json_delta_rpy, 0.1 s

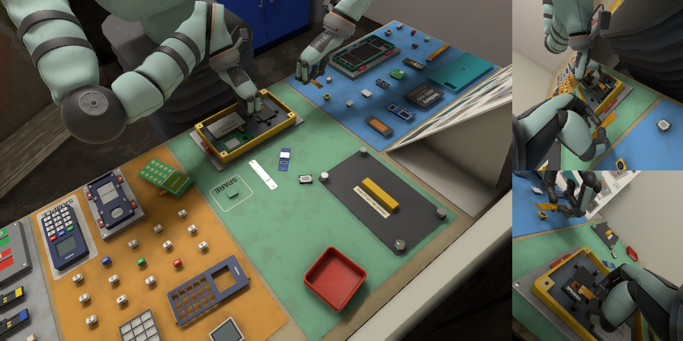R 314 10 23, -1 0 -100, 100 -1 -1, 1, tips 14 28 91, 16 45 92, 5 38 53. L 356 155 58, 0 0 -100, 0 100 0, 1, tips 15 -28 91, 16 -46 92, 5 -36 58. Base. Camera 771 -242 500, -53 28 -80, 57 82 -9

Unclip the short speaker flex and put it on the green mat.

{"right": {"position": {"x": 0.4, "y": 0.0, "z": 0.7}, "grip": 0.00}, "left": {"grip": 0.00}}
